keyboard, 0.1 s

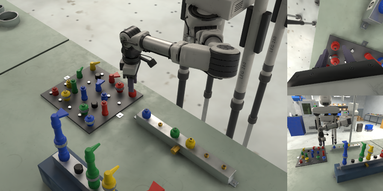R -43 911 1060, 1 100 -1, -19 -1 -98, 46. Base. Camera 966, 0 67 74, 100 0 0

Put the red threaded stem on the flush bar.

> a1 f4
